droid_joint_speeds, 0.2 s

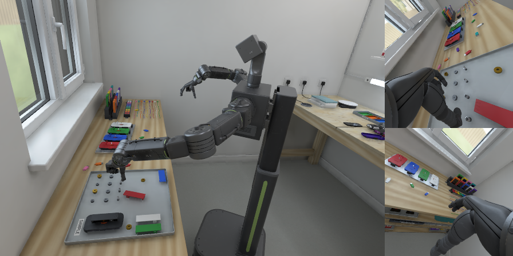R joints 102 72 -90 126 69 -75 56, 481 -266 1083, 0 -1 -100, 100 0 0, 81, tips 13 -11 103, 20 90 104, 5 89 105, -8 34 55, -18 33 50. L joints 82 80 -102 81 117 -39 -43, 505 479 904, 0 0 -100, -88 47 0, 35, tips 13 -5 97, 13 -69 94, 5 -37 62, -9 -34 56, -18 -33 50. Torso joints 737. Base. Camera -19 1140 1525, 28 -87 -42, -94 -34 8

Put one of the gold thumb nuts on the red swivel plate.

[0.00, -0.01, 0.00, -0.01, 0.00, 0.00, 0.00, 0.01, 0.000, 0.000, 0.000, 0.000, 0.000, 0.000, 0.000, 0.000, 0.000, 0.000, 0.000, 0.000, 0.000, 0.000, 0.000, -0.04, 0.14, -0.08, 0.95, -1.08, 0.35, 1.24, 0.72, 0.002, -0.036, -0.003, 0.001, 0.031, 0.003, 0.000, 0.000, 0.000, 0.000, 0.000, 0.000, 0.000, 0.000, 0.000, 0.000, 0.001, 0.000, 0.00]
